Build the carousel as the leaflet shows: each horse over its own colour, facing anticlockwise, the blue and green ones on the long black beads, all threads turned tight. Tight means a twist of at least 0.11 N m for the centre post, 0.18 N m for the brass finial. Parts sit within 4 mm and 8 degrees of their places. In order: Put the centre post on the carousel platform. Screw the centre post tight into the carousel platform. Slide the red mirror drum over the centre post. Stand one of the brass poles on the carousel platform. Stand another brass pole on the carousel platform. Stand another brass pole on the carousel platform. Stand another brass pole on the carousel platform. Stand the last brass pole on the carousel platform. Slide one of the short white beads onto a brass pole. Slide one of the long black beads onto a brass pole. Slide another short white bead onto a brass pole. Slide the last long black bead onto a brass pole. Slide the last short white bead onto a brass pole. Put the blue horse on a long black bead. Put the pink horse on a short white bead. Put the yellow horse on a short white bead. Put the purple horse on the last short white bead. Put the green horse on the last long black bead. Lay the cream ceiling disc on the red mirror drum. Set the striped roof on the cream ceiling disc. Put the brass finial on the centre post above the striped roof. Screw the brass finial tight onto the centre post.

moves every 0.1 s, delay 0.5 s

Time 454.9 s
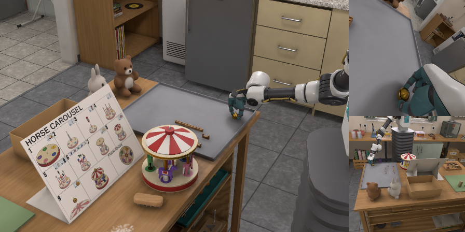C533 R563761662500600500448500585015t515525624i515565625m506543574r490540566l478539559e632689586

R500474499500499500500m500500497r500500497l500500498
R494474491500494500500
R486477481500488500500m500500497r500501497l500501498
R479481471500483500500
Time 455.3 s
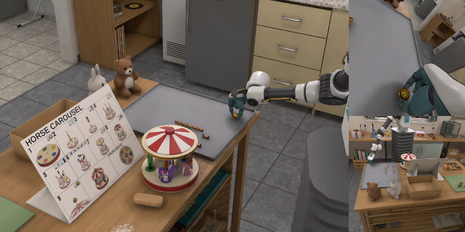C533 R563759662500600500448500585013t515526624i515565625m507544569r490540561l479540555e633688587

R476482468500480500500m500500497
R476482467500479500500m500501498r499501499l500501499
R476482467499480500500
R476482467499480500500
